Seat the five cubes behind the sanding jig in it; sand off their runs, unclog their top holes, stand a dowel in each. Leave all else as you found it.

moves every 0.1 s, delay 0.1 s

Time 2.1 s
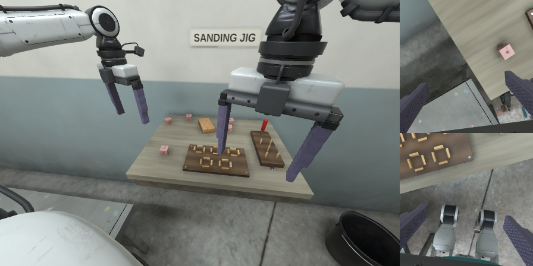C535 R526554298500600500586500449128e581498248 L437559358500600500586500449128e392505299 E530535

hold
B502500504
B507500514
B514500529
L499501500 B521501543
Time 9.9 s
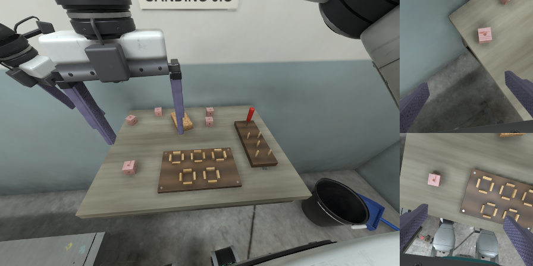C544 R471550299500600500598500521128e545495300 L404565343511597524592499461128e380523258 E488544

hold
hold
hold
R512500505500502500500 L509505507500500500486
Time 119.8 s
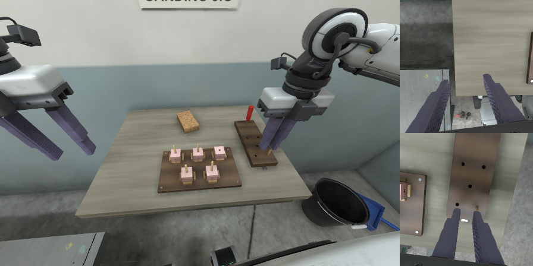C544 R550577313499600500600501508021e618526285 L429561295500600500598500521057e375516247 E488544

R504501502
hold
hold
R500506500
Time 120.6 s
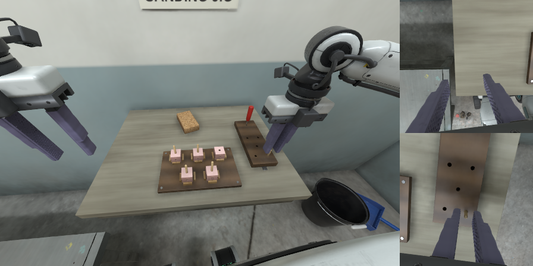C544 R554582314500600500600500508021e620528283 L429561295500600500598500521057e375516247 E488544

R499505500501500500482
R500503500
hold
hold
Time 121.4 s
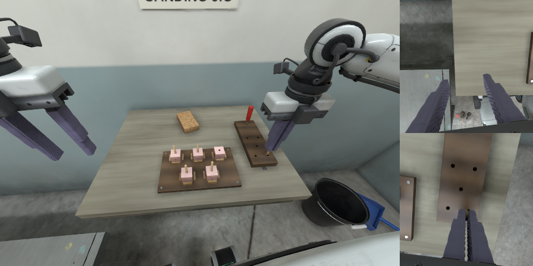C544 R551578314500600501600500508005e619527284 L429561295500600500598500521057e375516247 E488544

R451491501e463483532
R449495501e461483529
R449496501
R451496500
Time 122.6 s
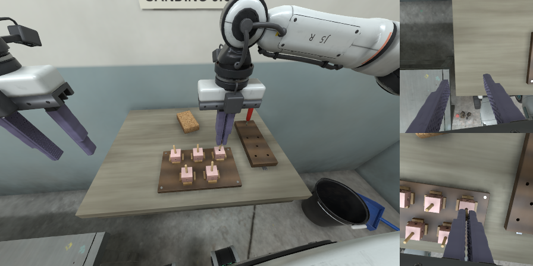C544 R514573314500600501600500508005e588517305 L429561295500600500598500521057e375516247 E488544

R501506500
R501505500
R500505500
R500506500
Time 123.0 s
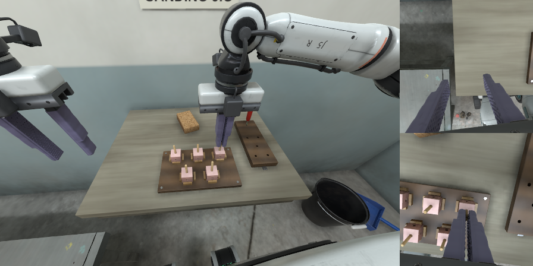C544 R514575315500600501600500508005e588518305 L429561295500600500598500521057e375516247 E488544

hold
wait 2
R501505500
R501508500
R500509500
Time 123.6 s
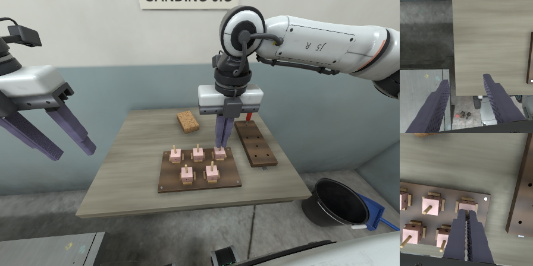C544 R514576315500600501600500508005e588518306 L429561295500600500598500521057e375516247 E488544

R500509500499500499500
R500509500
R501509500499500500513
R501505500
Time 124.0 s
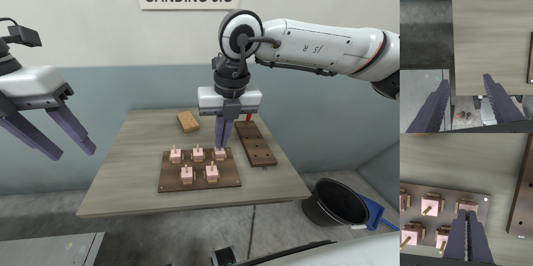C544 R514576315500600501600500508005e588519306 L429561295500600500598500521057e375516247 E488544

R501502500
R500501500
hold
hold
hold
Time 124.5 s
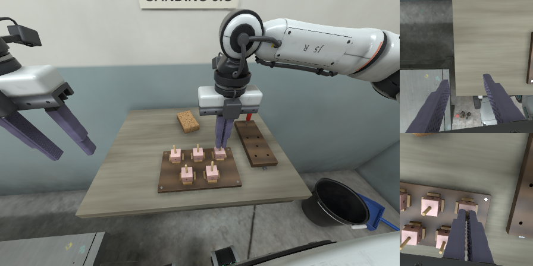C544 R514576315500600500600500508005e588519306 L429561295500600500598500521057e375516247 E488544

hold
hold
hold
R499487497e498490498
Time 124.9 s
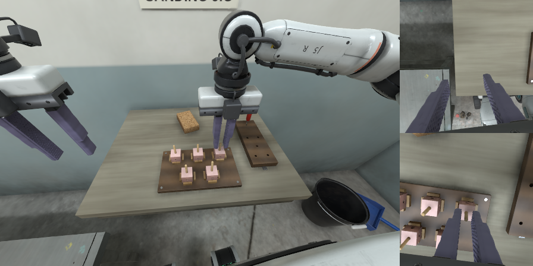C544 R514577315500600500600500508018e588519306 L429561295500600500598500521057e375516247 E488544

R497476491500500500503
R490481476
R484493463
R484500464
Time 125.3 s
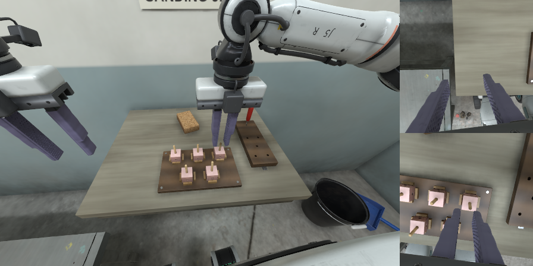C544 R512570310500600500600500508021e586515305 L429561295500600500598500521057e375516247 E488544

R488501473
R494501486
R498501495
hold
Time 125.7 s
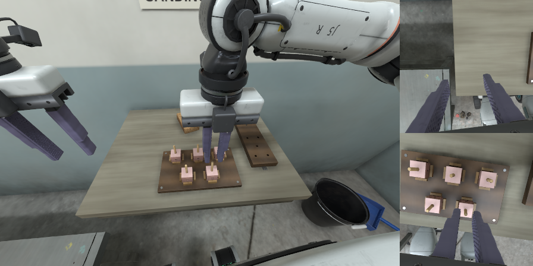C544 R507570298500600500600500508021e581512306 L429561295500600500598500521057e375516247 E488544

hold
R500505500500500500503
R500511499
R500512500
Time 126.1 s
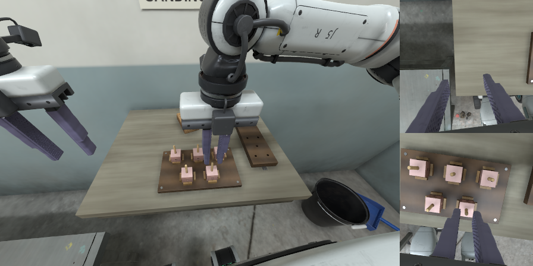C544 R507572298500600500600500508021e581513306 L429561295500600500598500521057e375516247 E488544

R500510500
R500507500500500500497e500500500
R500505500500500500476
hold
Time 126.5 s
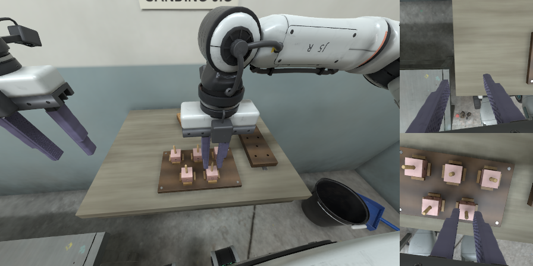C544 R507576297500600500600500508023e581514307 L429561295500600500598500521057e375516247 E488544

R500502500
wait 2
R500502499
R500503497
R500505497
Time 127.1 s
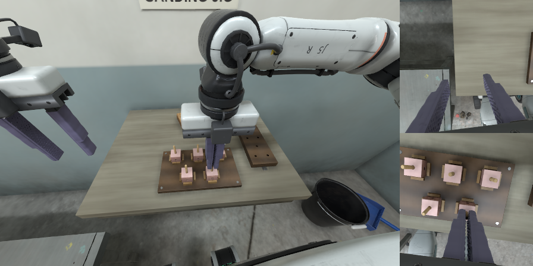C544 R507576297500600500600500508005e581514307 L429561295500600500598500521057e375516247 E488544

R500508498
R500510498
R501511498
hold
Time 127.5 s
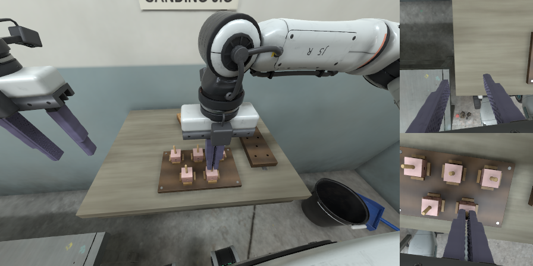C544 R507577297500600501600500507005e581515307 L429561295500600500598500521057e375516247 E488544

R500508499499499500513
R500505499
R500501498
hold
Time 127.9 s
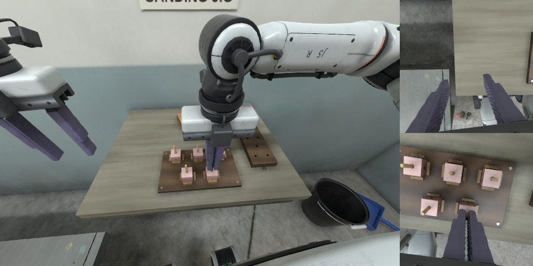C544 R507577297500600501600500508005e581515307 L429561295500600500598500521057e375516247 E488544

hold
R500499500
hold
hold
hold
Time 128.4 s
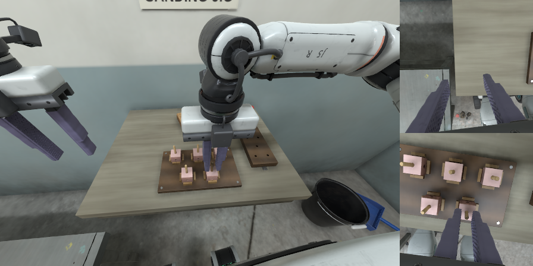C544 R507577297500600500600500508018e581515307 L429561295500600500598500521057e375516247 E488544

R500488502
R500478503500500500482
R500482502
R500493501
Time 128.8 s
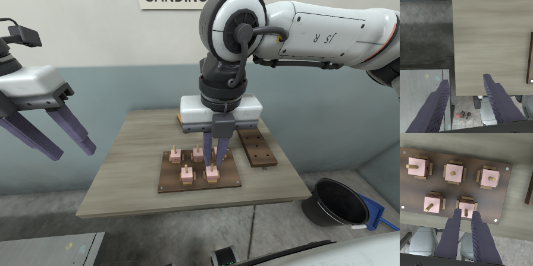C544 R507572297500600500600500508018e581513307 L429561295500600500598500521057e375516247 E488544

hold
R500502500
R500505500
R500507500
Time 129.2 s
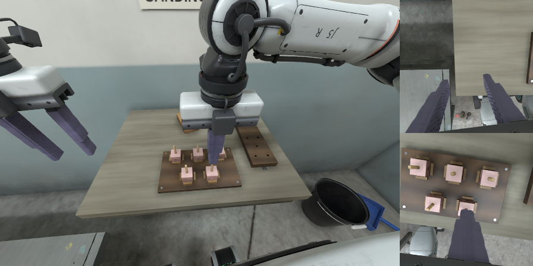C544 R507571297500600500600500508000e581513306 L429561295500600500598500521057e375516247 E488544

R500507500
R500507500
hold
hold
hold
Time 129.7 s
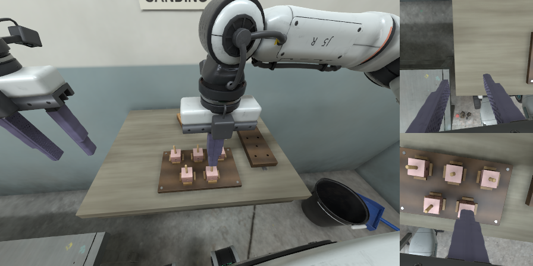C544 R507573298500600500600500508000e581514307 L429561295500600500598500521057e375516247 E488544

R500506500
R500509499
R500511498
R501514498499500499500
R501515498
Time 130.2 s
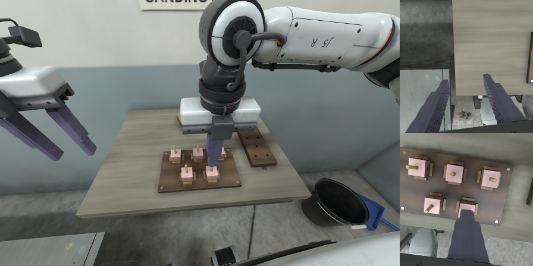C544 R506574298499600501600501508000e581514307 L429561295500600500598500521057e375516247 E488544

R502517498
R502518498e501505501
R502519498
R502520498
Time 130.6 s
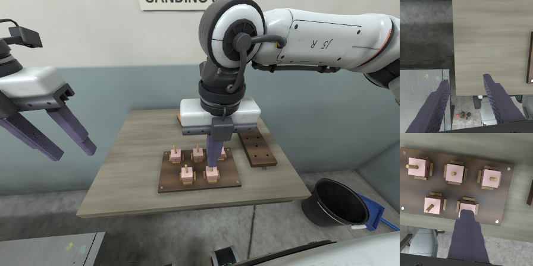C544 R506574298499600501600501508000e581514307 L429561295500600500598500521057e375516247 E488544

hold
hold
R502513498
R502507498
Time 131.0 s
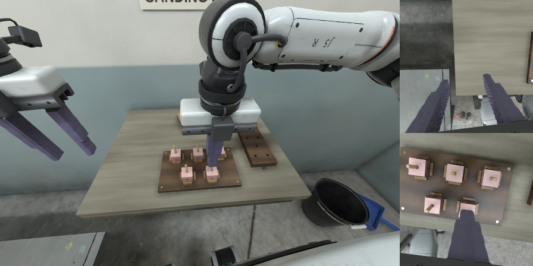C544 R506574298499600501600501508000e581513307 L429561295500600500598500521057e375516247 E488544

R502501499
R501494499499500499520
R500482499
R500475500
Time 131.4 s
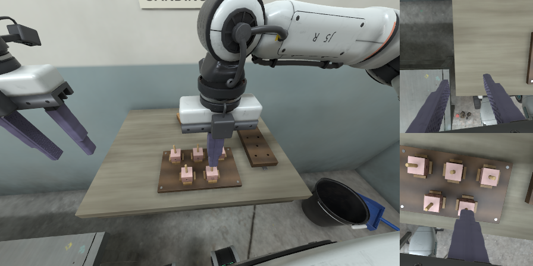C544 R507571297501600500600499508000e580513307 L429560295500600500598500521057e375516247 E488544

R500483500
hold
R500500500
R500500500
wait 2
R508492499500500500512
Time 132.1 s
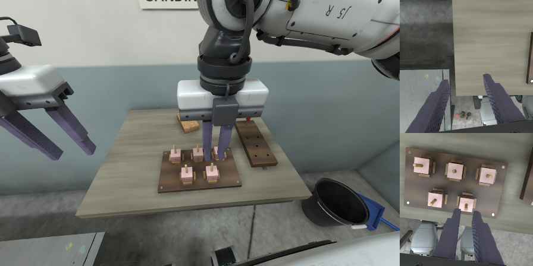C544 R507565297501600500600499508020e580510306 L429561295500600500598500521057e375516247 E488544

R517482498500500500532
R525474496e524490487
R529470495500500500540
R532467495500500500540e527487480
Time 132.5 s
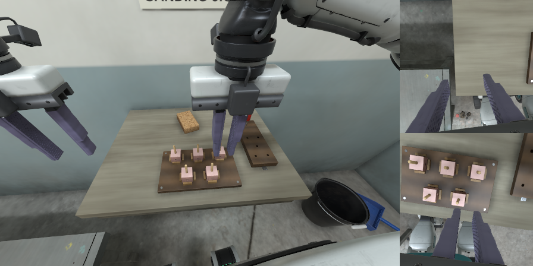C544 R513559296500600500600500508030e586507302 L429561295500600500598500521057e375516247 E488544

R531468496500500500528e526485478
R524475496e519489483
R516483497e512492487
R509491499e505495492
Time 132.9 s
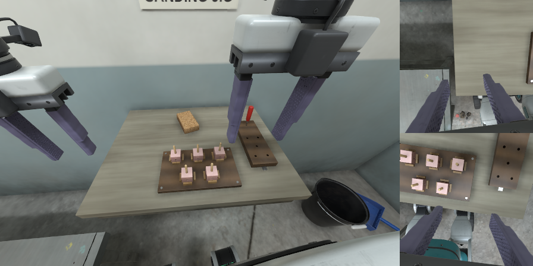C544 R526546294499600500600501508080e597503294 L429561295500600500598500521057e375516247 E488544

Re501498498
hold
hold
hold
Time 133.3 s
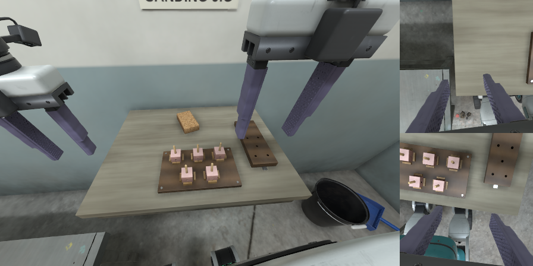C544 R528543293500600500600500508080e599501292 L429561295500600500598500521057e375516247 E488544

hold
hold
hold
hold
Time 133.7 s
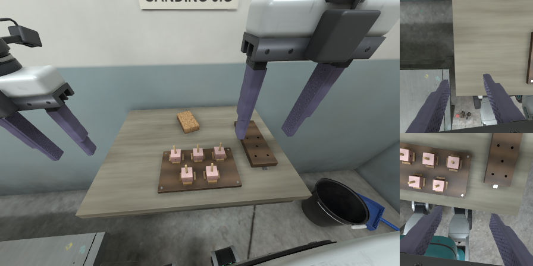C544 R528543293500600500600500508080e599501292 L429561295500600500598500521057e375516247 E488544

hold
hold
hold
hold
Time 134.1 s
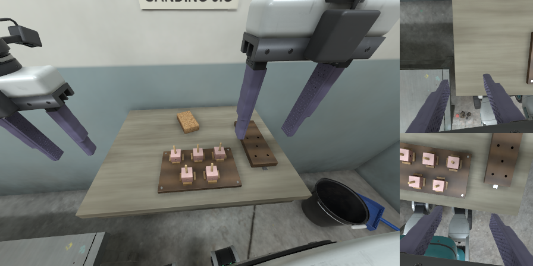C544 R528543293500600500600500508080e599501292 L429561295500600500598500521057e375516247 E488544

done
